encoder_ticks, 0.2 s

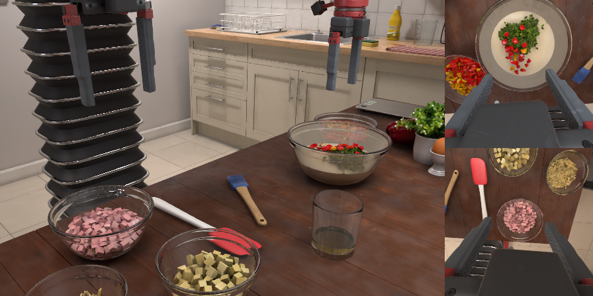R joints 58 36 -25 4 17 -38 1, 653 -334 289, 1 3 -100, -4 -100 -3, 80. L joints 45 34 -27 2 10 -35 12, 682 204 220, 0 0 -100, 0 -100 0, 80. Torso joints 726. Camera 1125 -613 415, -66 66 -37, 71 71 0
2702,2455,1762,2091,2237,1612,2058,80,2560,2434,1737,2071,2161,1651,2180,80,726

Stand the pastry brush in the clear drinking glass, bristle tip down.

2666,2443,1746,2078,2235,1640,2152,80,2561,2434,1737,2071,2161,1650,2179,80,726
